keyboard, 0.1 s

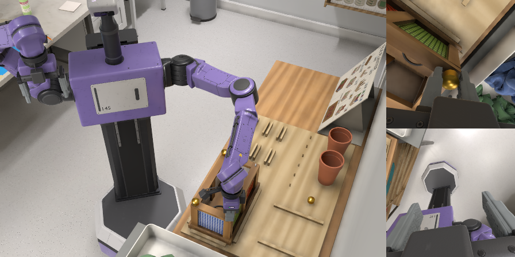R -432 854 974, 0 100 0, -98 0 -21, 94. L 102 1279 846, 0 100 0, -1 0 -100, 26. Base. Camera 1454, -1 72 70, 100 1 0

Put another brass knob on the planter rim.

L> x26
